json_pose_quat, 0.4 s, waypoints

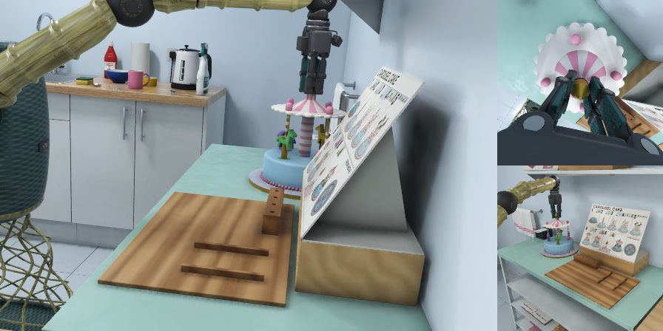R 952 -14 1116, 0 0 -100, 32 -95 0, 25. Base. Camera 852 -1409 1244, -4 97 -25, 100 6 8
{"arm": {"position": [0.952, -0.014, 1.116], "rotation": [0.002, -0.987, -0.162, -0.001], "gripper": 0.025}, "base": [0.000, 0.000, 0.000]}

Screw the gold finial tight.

{"arm": {"position": [0.952, -0.014, 1.117], "rotation": [0.001, -0.970, 0.242, -0.001], "gripper": 0.044}}
